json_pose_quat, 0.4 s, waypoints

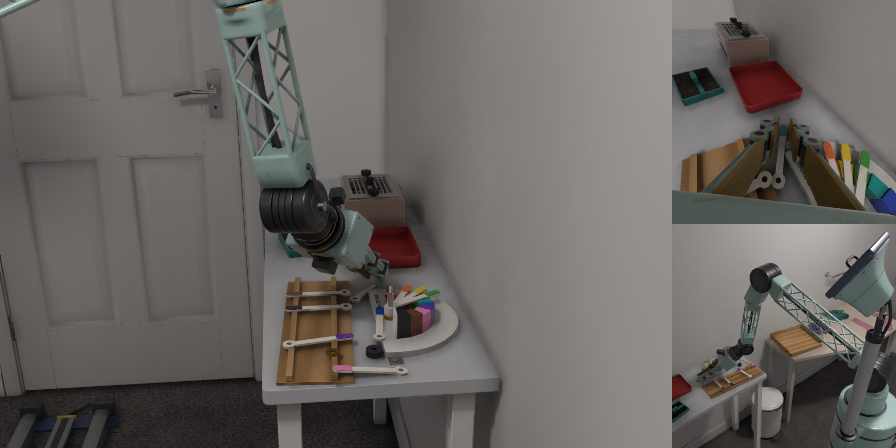R 886 373 42, 44 65 -62, 83 -56 0, 21. Base. Camera 723 -995 649, 6 93 -35, 100 -8 -2
{"arm": {"position": [0.886, 0.373, 0.042], "rotation": [0.203, -0.797, -0.420, -0.384], "gripper": 0.021}, "base": [0.000, 0.000, 0.000]}

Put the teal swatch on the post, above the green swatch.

{"arm": {"position": [0.892, 0.378, 0.028], "rotation": [0.204, -0.797, -0.420, -0.384]}}
